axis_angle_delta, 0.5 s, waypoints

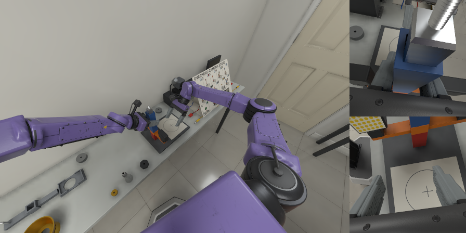R 517 -239 115, -17 60 -78, 96 27 0, 78. L 523 -130 172, 21 -77 -60, -96 -27 0, 38. Base. Camera 119 -37 659, 58 -31 -75, -48 -88 0

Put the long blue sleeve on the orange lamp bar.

right position: 0.0 0.0 -0.1; rotation: -0.42 -0.20 -0.89 0.6
left position: 0.0 0.0 -0.1; rotation: 0.98 0.07 -0.21 0.2; gripper: 5.6
base: 0.0 0.0 0.1
